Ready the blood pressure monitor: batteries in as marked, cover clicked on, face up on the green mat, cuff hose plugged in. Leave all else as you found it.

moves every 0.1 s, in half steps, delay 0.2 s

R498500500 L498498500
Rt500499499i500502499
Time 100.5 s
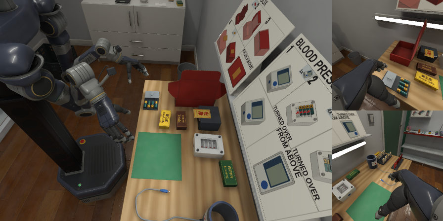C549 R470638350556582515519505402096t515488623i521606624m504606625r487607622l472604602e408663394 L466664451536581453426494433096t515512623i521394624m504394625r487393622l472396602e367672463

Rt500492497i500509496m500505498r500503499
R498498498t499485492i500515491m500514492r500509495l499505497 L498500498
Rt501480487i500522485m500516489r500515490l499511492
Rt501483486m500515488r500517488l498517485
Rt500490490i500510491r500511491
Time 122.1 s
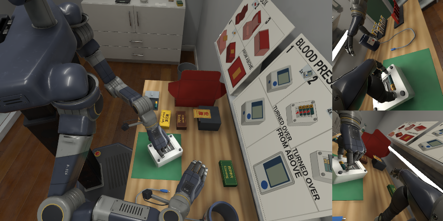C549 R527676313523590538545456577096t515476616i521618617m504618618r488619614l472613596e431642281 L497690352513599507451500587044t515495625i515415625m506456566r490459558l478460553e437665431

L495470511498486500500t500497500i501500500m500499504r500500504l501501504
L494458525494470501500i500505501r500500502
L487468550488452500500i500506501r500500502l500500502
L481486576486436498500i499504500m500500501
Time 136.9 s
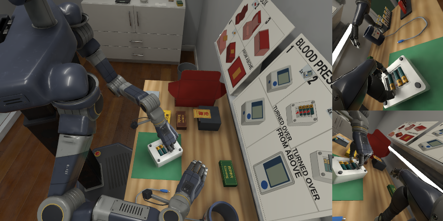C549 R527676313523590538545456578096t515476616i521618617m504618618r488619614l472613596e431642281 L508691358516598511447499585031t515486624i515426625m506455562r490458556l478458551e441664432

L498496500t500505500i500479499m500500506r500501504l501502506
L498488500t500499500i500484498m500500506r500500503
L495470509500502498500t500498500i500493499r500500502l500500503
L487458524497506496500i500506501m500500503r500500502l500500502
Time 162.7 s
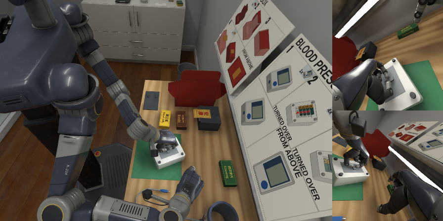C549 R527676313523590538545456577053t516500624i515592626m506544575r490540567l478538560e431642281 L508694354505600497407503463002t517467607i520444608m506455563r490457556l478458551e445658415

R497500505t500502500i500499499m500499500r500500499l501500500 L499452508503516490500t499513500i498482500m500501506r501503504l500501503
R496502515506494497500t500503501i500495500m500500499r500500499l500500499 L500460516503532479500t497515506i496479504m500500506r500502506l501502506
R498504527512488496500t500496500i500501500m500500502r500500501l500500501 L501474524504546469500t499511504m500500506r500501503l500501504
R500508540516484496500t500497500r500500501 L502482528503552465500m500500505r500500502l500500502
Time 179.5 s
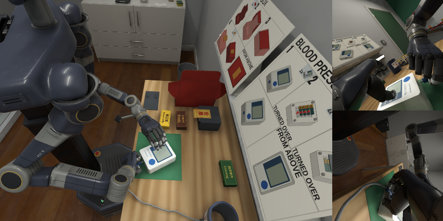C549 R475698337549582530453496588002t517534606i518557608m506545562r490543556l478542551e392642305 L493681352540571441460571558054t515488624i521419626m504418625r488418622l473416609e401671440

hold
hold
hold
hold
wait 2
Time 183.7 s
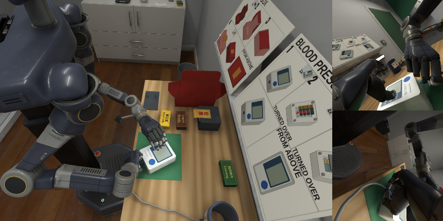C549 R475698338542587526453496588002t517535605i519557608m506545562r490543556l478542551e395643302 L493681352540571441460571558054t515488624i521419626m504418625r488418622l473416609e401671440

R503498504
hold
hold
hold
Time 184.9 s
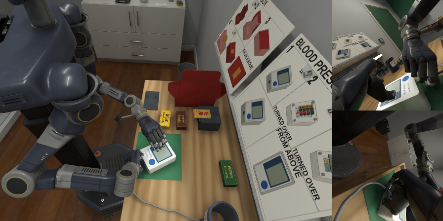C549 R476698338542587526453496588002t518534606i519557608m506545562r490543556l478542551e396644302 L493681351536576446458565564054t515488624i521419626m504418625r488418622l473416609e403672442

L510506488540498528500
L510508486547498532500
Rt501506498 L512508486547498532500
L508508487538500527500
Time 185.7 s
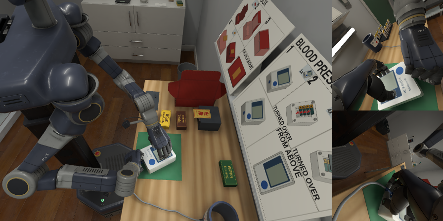C549 R476698338541587526453496588002t518534606i519557608m506545562r490543556l478542551e396644302 L496687348502600499445502583054t515488624i521419626m504418625r488418622l473416609e448660438

L496516503
L498516502
R502500502 L498522502
R504500501 Lt500499500
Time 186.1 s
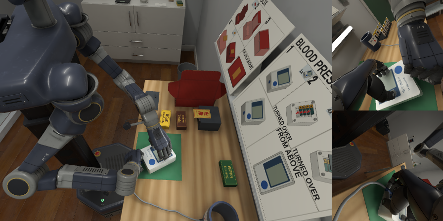C549 R476698338540588525453497588002t518534606i519557608m506545562r490543556l478542551e397644301 L496689348501600499445501583055t515488624i521419626m504418625r488418622l473416609e449660438

R506498501
R507498503t500509496i501491494 Lt500498501
Rt500511495i501489493 Lt500497501
R504500501t501512494i502488492
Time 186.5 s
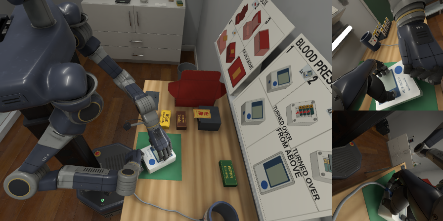C549 R477698338540588525453496588002t518534606i519557608m506545562r490543556l478542551e397644301 L496689348501600499445501583056t515489624i521419625m504418625r488418622l473416609e449659437

Rt501514493i503487491
Rt502516492i504485490 Lt500497500
Rt502516491
R504498501498498502500
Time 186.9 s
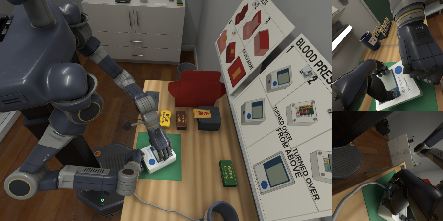C549 R477698338540588525453496588002t518534606i519557608m506545562r490543556l478542551e398645301 L496689348500600500445501583055t515489624i521419626m504418625r488418622l473416609e449659437

R507496503499496504500
R510498503 L496522503t500496500
R515498504
R517498506
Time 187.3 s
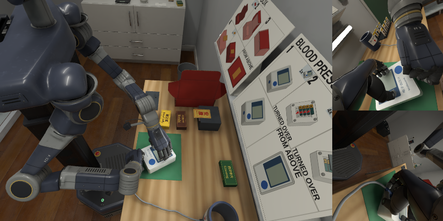C549 R477698338538589526451496587002t519534606i518557607m506545562r490543556l478542551e399645300 L496689348501600499445501583055t515489624i521419625m504418625r488418622l473416609e449659437

R519498507 Lt500496501
hold
Lt501496501
hold
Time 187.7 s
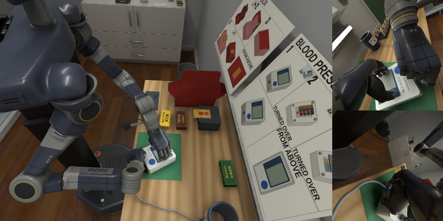C549 R479697339538589525451496587002t520534606i518557607m506545562r490543556l478542551e401646300 L495689348501600499445501583054t514488624i521418625m504418625r488418622l473416609e449659437

hold
R500498500
R494498499t499516492 Lt502497500
R494500499
hold
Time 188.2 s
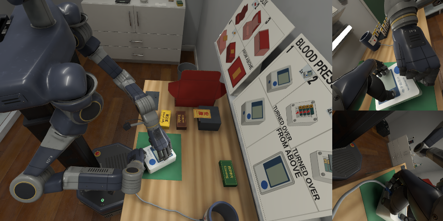C549 R479697339538589526451496587002t520534606i518557608m506545562r490543556l478542551e401646300 L496689348500600500445500583054t514488625i521419626m504418625r488418622l473416609e449659437

R496498501
Lt501496500
Rt500512493i503488492
R498498500t500504498i501495498 L496518503
Rt500499500i500501500 L496514503
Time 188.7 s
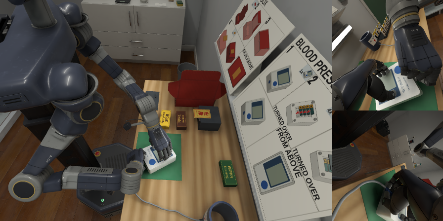C549 R478698339538589525451496587002t519534606i518557608m506545562r490543556l478542551e400646300 L496689348500600500445501583054t515488624i521419625m504418625r488418622l473416609e449659437

R498496500t500498500i500502500 L496500503
R498494500t500496502i499504500 L495484505498500498500
R498484500t500495501i499504500 L487474510491498493500
R496470501t499489500i499512500m500499505r500498504l501498503 L477472522484498488500t499502500
R496458499500502500500t497488500i498515499m500499506l500499503 L466468531477498483500t499503500
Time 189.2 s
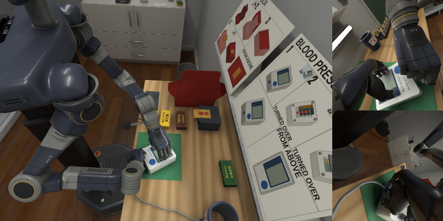C549 R478697339538589526451496587006t519532607i518559608m506545562r490543556l478542551e400646300 L495687348500600499445501583051t516485625i521419626m504418625r488418622l473416609e449659437

R499448494502506502500m500500506r500498507l501498506 L458462534475496481500
R508442475509522505500t498495499m500500506r500500504l500499503e492492499 L455460537473496480500
R518440455515540508500i500502500m500499505r500500504l501498503 L455458539471496478500
R519442447518546510500t500499499m500499504r500500502l501499503 L457460537471496480500
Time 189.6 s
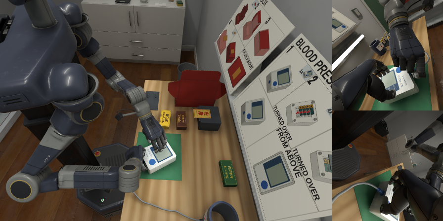C549 R478688338538589525453495588025t516519608i516574608m506544568r490541560l478540554e400645299 L489680353512598484444520580053t515487625i521419626m504418625r488418622l473416609e433667444

R519448447518546510500r500500502 L460464534475496481500
R516458455515540508500m500500501r500500502 L469472527482496484500
R514470468511530506500m500500501 L479482519486498490500
R508486483505516503500r500499501 L490492512493500495500
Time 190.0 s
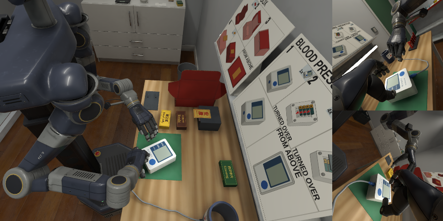C549 R482675327540589524484481597028t516517606i516576607m506543573r490541564l479539559e397644301 L481671361528589463447546571054t515487625i521419626m504418625r488418622l473416609e400671441

R503496495
hold
R500500502500500500500
hold
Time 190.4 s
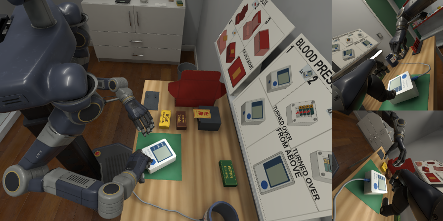C549 R484671322540589523498476597028t516517606i516576607m506543574r490540566l479539559e396644302 L478668363533585458449553568054t515487625i521419626m504418625r488418622l473416609e389669437

L498500502
hold
hold
hold
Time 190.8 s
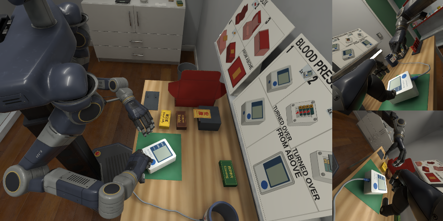C549 R484671322540589523498476597028t516517606i516576607m506543574r490540566l479539559e396644302 L478668363532585458449553568054t515487625i521419626m504418625r488418622l473416609e389670437

hold
hold
hold
hold
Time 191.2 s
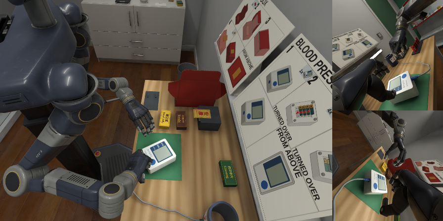C549 R484671322540589523498476597028t516517606i516576607m506543574r490540566l479539559e396644302 L478668363532585458449553568054t515487625i521419626m504418625r488418622l473416609e389669437

done
